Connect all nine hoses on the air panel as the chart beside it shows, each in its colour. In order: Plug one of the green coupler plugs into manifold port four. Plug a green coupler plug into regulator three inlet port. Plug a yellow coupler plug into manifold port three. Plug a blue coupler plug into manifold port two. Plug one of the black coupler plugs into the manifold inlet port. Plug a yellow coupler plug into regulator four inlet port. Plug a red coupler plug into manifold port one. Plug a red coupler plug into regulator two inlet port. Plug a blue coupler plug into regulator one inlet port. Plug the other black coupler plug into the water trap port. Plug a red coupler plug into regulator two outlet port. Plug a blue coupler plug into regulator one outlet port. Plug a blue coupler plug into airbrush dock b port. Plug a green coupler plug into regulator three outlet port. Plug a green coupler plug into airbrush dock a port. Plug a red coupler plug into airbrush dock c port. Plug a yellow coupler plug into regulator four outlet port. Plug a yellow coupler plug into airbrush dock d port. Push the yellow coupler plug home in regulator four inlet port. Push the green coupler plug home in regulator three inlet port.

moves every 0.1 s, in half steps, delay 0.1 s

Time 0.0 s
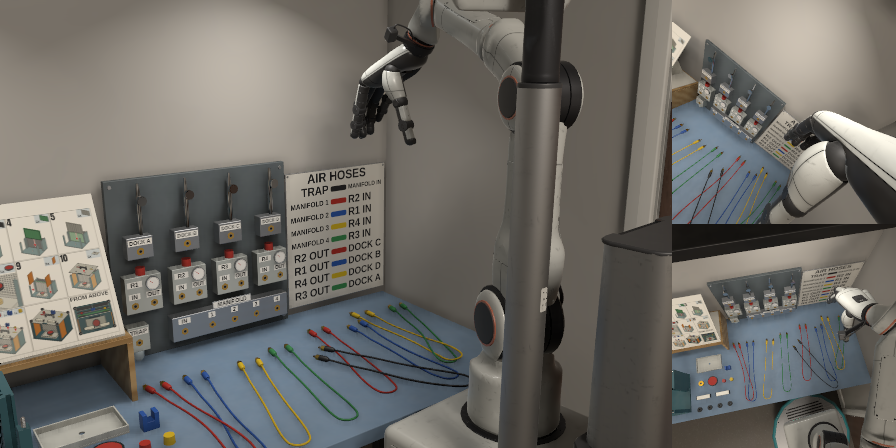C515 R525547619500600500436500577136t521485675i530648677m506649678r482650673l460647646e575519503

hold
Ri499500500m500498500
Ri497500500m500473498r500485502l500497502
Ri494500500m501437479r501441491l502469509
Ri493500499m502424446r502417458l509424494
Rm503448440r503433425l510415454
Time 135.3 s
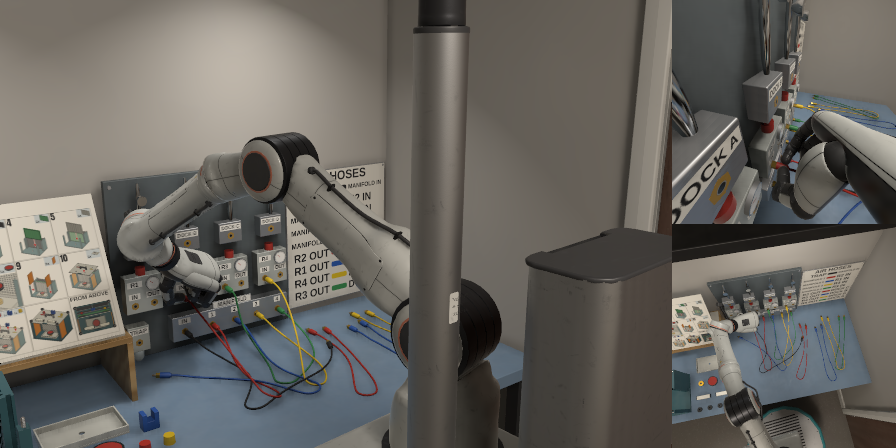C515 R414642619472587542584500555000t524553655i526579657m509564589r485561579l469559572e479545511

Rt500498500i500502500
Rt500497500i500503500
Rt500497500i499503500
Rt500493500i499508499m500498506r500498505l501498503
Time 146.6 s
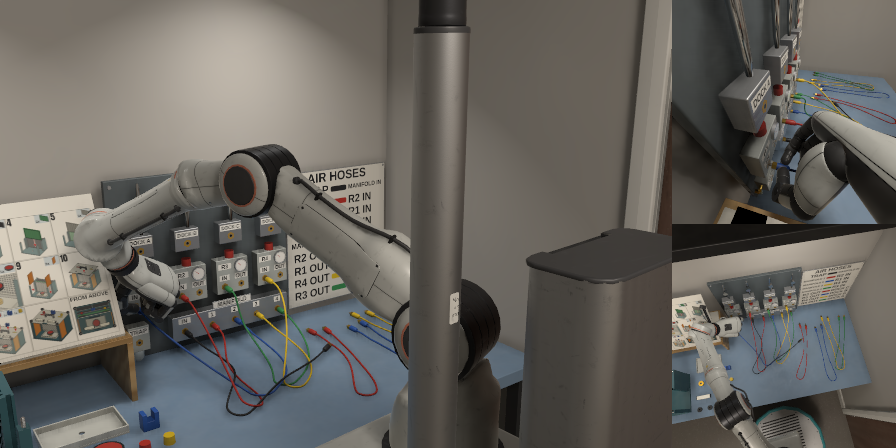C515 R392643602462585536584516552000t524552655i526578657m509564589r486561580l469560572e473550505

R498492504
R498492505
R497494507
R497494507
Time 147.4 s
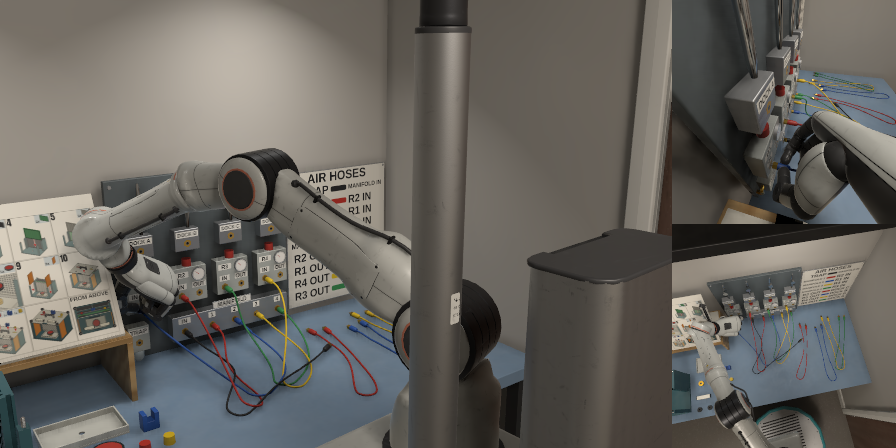C515 R391643603462586536584516551000t522553654i526579657m509564589r486561580l469560572e472552506

hold
Rt505519490
hold
hold
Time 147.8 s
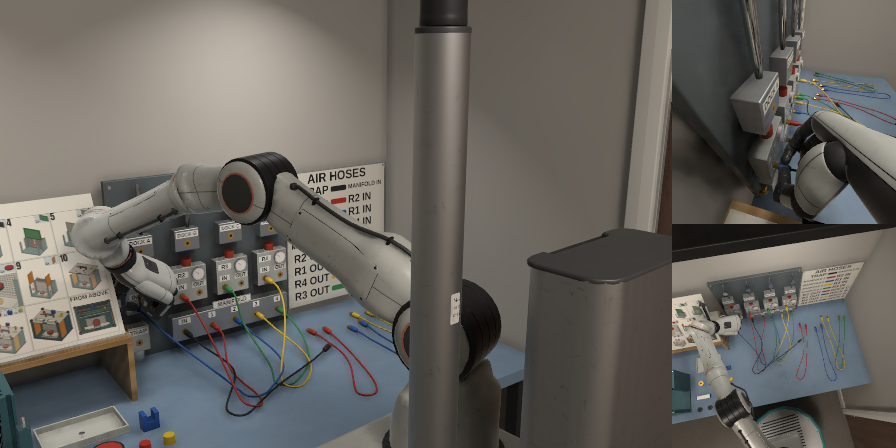C515 R391643604462585536584516551000t522553654i526579657m509564589r486561580l469560572e471553507

R501494503
R502494501
R503494497
R506494496
R506494496
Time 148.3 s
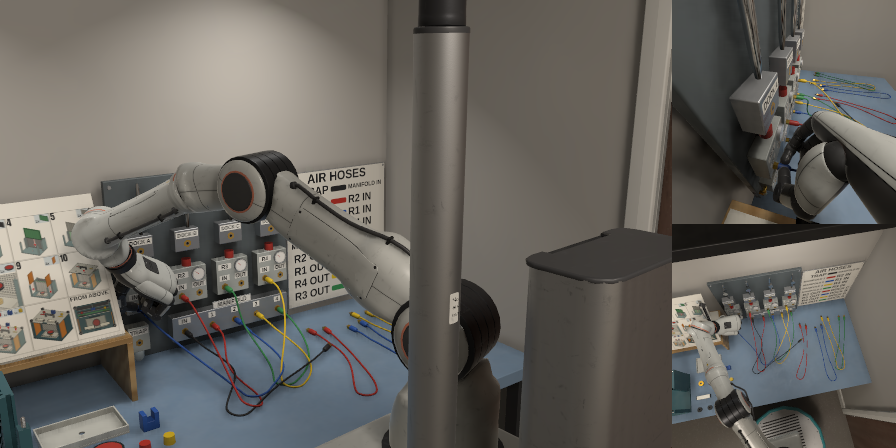C515 R391643604462585536584516551000t522553654i527578657m509564589r486561580l469560572e472552506

hold
hold
R503496499
hold
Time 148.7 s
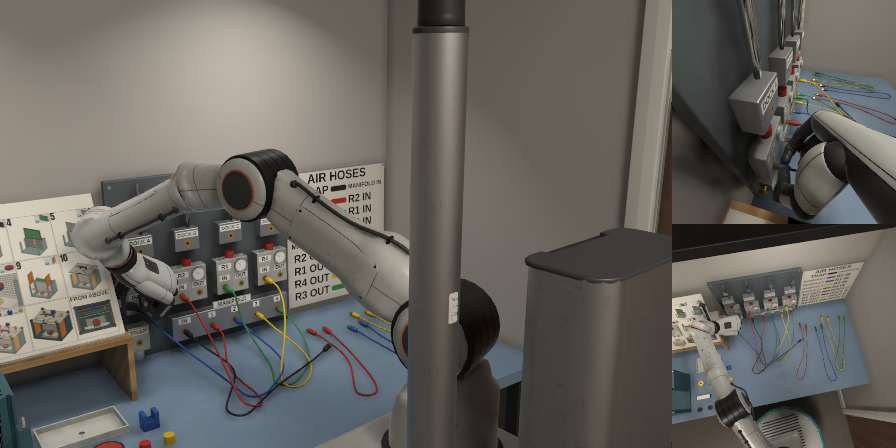C515 R391643604462585536584516551000t523552655i527578657m509564589r486561580l469560572e472552506

hold
hold
R503498499
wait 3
Rt502514493i502486492
Rt501504498i501496498
Rt500499500i500501500
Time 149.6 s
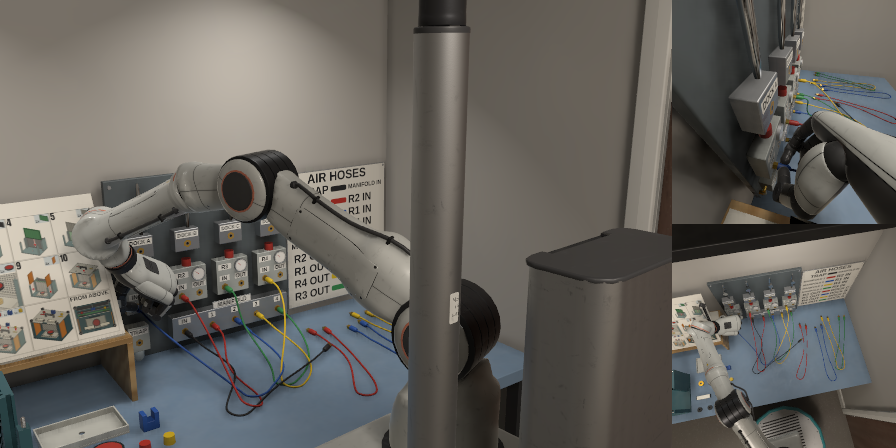C515 R391643604462585536584516551000t523552655i526578657m509564589r486561580l469560572e472552506

Rt500498500i500502500
Rt500497500i500502500r501500500l499500500
Rt500497500i500502500
Rt500494500i499507500m500499503r500499502l500499502
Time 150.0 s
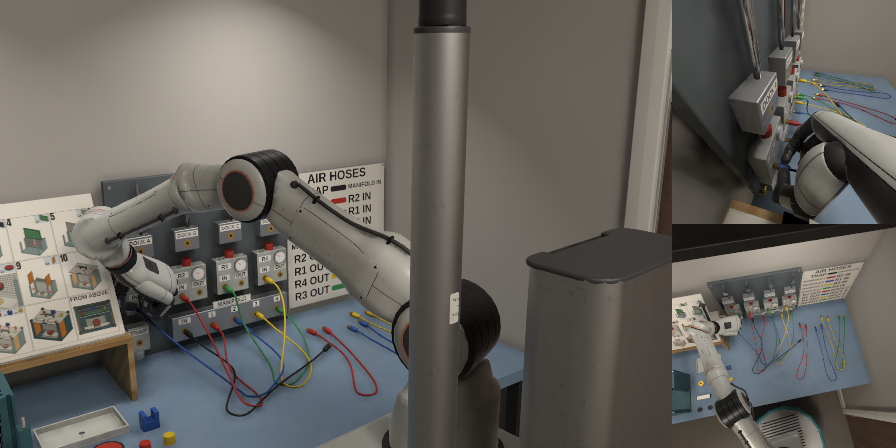C515 R391643604462585536584516551001t523550654i526581657m509564589r487561580l468560572e472552506

Rt501494500i498510499m500499508r499499505l501499503
Ri499507499m500499508r499498505l502497508
Rt501499500i499502499m500500509r500498509l501499504
R505496498t501500500i500499500m500499508l501497505
